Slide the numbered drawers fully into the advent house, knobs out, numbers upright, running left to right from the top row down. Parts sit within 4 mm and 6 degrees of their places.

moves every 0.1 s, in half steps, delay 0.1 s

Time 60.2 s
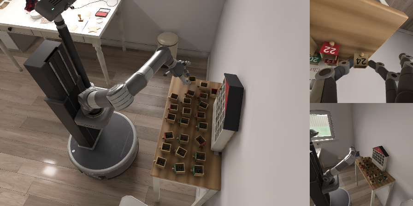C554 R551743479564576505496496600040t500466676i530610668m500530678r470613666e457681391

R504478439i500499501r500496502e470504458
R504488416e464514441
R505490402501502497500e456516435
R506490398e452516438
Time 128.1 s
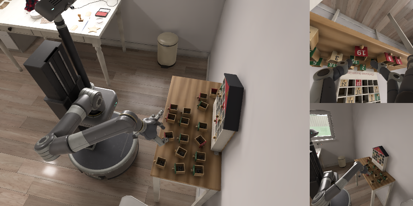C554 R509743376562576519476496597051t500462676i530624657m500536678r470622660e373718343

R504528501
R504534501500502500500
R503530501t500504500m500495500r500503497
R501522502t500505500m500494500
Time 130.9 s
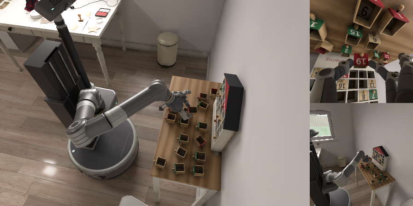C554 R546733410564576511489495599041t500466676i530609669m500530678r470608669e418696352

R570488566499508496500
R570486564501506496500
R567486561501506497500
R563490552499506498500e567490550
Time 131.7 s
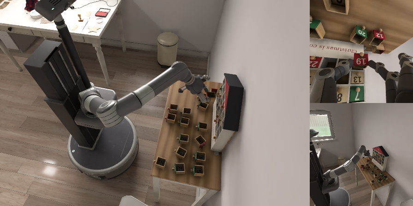C554 R573728432566575505497495600040t500466676i530609669m500530678r470608669e447688372

hold
hold
R502500499499502498500
R505500496
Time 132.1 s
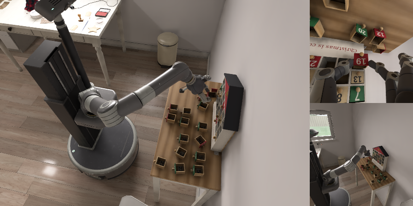C554 R573728432566575505497495600040t500466676i530609669m500530678r470608669e447689372

R512500492
R517500489500502500500
R520500497500508500500
R525500504500514500500
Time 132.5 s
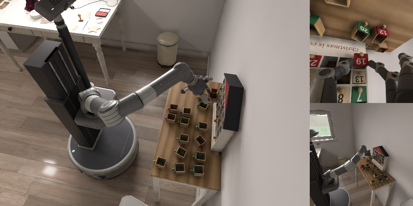C554 R576728431567574504499495600040t500466676i530609669m500530678r470608669e448689373

R531500504500516500500
R533500499500514500500e528500530
R520500497499510498500e519504517
hold
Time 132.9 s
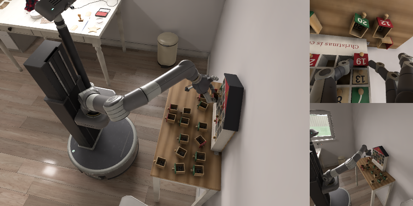C554 R582728431567575497509495599040t500466676i530609669m500530678r470608669e454688380

hold
R501500502
Rm500496499
Rt500501500m500499500
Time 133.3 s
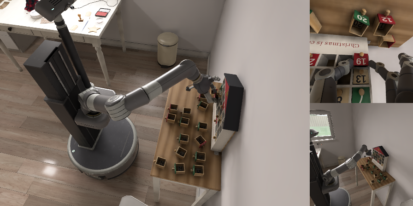C554 R583728431567574496511495599040t500466676i530609669m500530678r470608669e455688380

Rt500499500m500501500
Rt500498500m500502500
Rt500496500m500503500
Rt500496500m500504500
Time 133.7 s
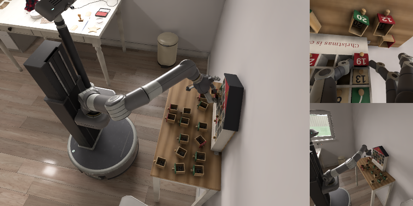C554 R583728431567574496511495599043t500465676i530609669m500532678r470608669e455688380

Ri500504498m500504500r500504498
Rt500499500i500510493r500510493
R498500501498498501500i500512491r500512491
R487500500499494503500i500509492r500511492
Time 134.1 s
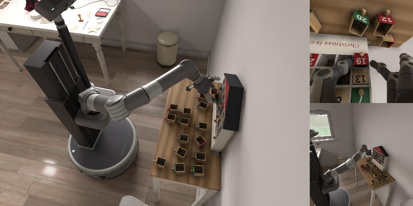C554 R583728431567574496511495599051t500462676i530614666m500536678r470612667e455688380

R475500501497488503500i500509492r500508494
R466502506495486504500i500508493
R467502516496486506500i500506494r500502498
R482500534498490505500i500505496
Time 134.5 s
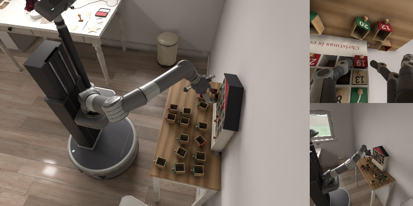C554 R578729432566575499504498600051t500462676i530620661m500536678r470624658e451687378

R501500544499496503500i500504496
R518502534498498501500r500503497e528504524
R530502513e528512518
R533502497i500504496e524512513
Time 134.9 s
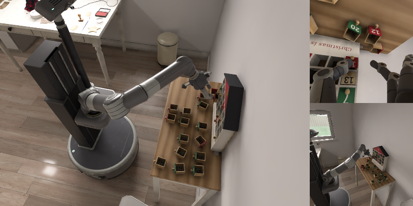C554 R578729439564577501499500600051t500462676i530622660m500536678r470622659e454686381

R530500494i500503497e519510510
R518500496e513508506
hold
hold
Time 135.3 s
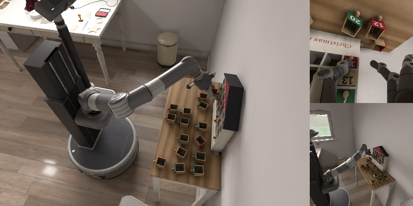C554 R583729439564577501499500600051t500462676i530621660m500536678r470622659e458689383

R486500503t500499500i500503497
R470500498
R454502478502502499500
R447508458i500503497
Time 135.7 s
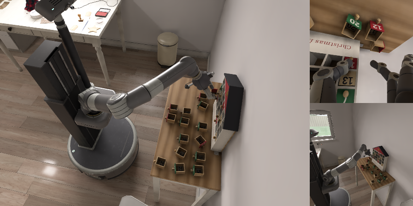C554 R580729439564577501499500600051t500462676i530620661m500536678r470622659e456688382

R439510437504504499500e435502438
R436510423504504499500i500503497e427510433
R434512417504504499500i500503497e422512437
R433514420504506501500i500503497e420514442
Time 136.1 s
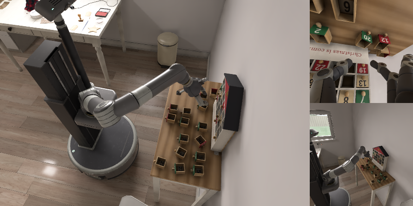C554 R567731426566575500502498600051t500462676i530619662m500536678r470622659e441687369

R433512420504506501500i500503497e417516447
R433512420504506499500e414518450
R435512419504504499500e414524454
R436512421504504501500e414526461
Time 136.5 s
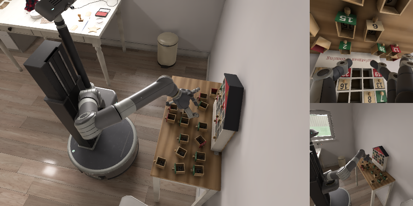C554 R552734408567574500506495600051t500462676i530616664m500536678r470622659e422691357

R434514417504506501500i500506495e411528466
R433512420504506499500e411532470
R433512420504506499500e411534477
R436512421504506501500i500505496e413534482
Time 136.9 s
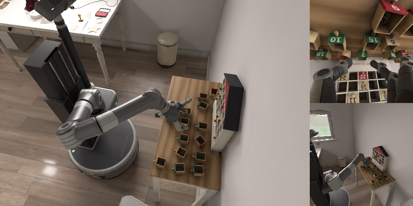C554 R537737390568573500509491599051t500462676i530617663m500536678r470622659e402698348

R436512421504504501500i500505496e415536488
R436514421504504499500i500505496e416540492
R434514422504506499500i500504496e418540497
R436512421502506499500e420536503
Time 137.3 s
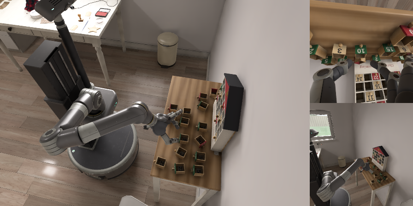C554 R523739372569573500513488598051t500462676i530622659m500536678r470622659e382707345

R436512421502506499500i500503497e424538506
R436512421504506499500e427540509
R436512423504506499500i500503497e433536514
R440512428504506499500i500504496e441534515
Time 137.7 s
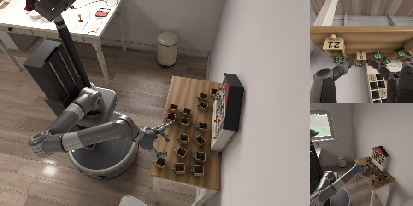C554 R508742354570571498517486598051t500462676i530622660m500536678r470622659e364716346

R454508444e459528510
R471504466
R488502485501502502500
R496502495
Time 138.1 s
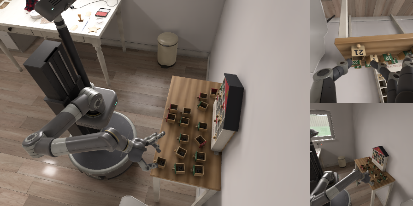C554 R497744342571571498519484597051t500462676i530621660m500536678r470622659e354723349

hold
hold
hold
hold
R501500502
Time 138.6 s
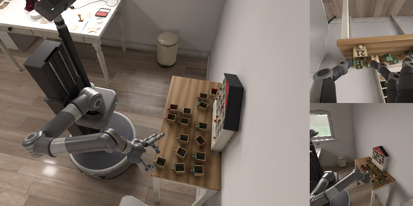C554 R497744341570571498520483597051t500462676i530621660m500536678r470622659e354722349

hold
R501500502
hold
hold
R502514499
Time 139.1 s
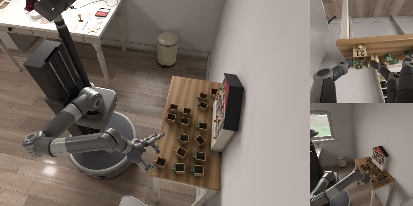C554 R497744341570571498520483597051t500462676i530621660m500536678r470622659e354722349

R504528499
R504534499
R502532499t500504500i500503497m500495500r500502498
R500520500t500505500m500494500
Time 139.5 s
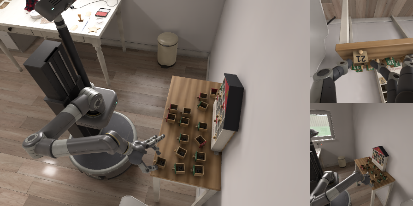C554 R498750341570571498520483597051t500462676i530621660m500536678r470622659e354724349

R500508500
Rt500505500i500504496m500494500
Rt500501500m500497499
Rt500503499i500502498m500494498r500501499
Ri500499501r500498502
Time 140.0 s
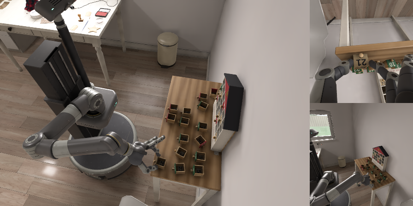C554 R498752341570571498520484597042t500466676i530620661m500531679r470621660e353726348

Rt500504499i500498502m500493498r500497503
Ri500498502m500494499r500497503
hold
Ri500498502r500498502
R498500501
